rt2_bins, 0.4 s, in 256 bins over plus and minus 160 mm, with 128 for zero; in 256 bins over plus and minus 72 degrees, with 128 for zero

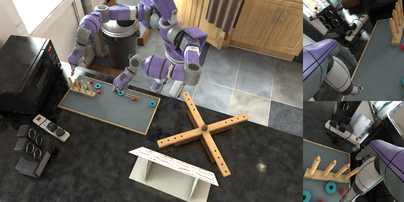R 646 -147 190, 0 0 -100, 98 18 0, 72, tips 15 -13 123, 15 105 124, 6 44 74, -10 40 66. L 539 147 193, 0 0 -100, -98 18 0, 44, tips 15 -17 124, 24 -77 126, 6 -76 125, -10 -40 66. Base. Camera 959 926 1345, -36 -43 -82, -78 63 1

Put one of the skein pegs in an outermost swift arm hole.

0 157 135 109 128 128 129 117 128 140 129 128 118 129 128 128 128 128 128 128 128 128 128 128 128 128 137 128 128 128 128 128 128 128 128 128 128 128 128 128 128 128
